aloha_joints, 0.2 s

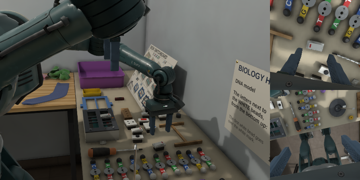R joints 120 25 -87 106 -59 97 -96, 349 -50 389, 0 0 -100, 0 -100 0, 110. L joints 85 15 -103 65 -88 75 -30, 554 77 87, 0 0 -100, -99 -17 0, 55. Torso joints 407. Base. Camera 244 -726 562, 24 91 -35, 97 -24 4
[1.485, 0.254, -1.798, 1.130, -1.541, 1.309, -0.522, 0.50, 2.096, 0.440, -1.510, 1.850, -1.032, 1.701, -1.680, 1.00, 0.407, 0.000, 0.000, 0.000]

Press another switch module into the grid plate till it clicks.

[1.477, 0.253, -1.800, 1.124, -1.546, 1.301, -0.521, 0.50, 2.095, 0.440, -1.510, 1.850, -1.032, 1.701, -1.680, 1.00, 0.407, 0.000, 0.000, 0.000]
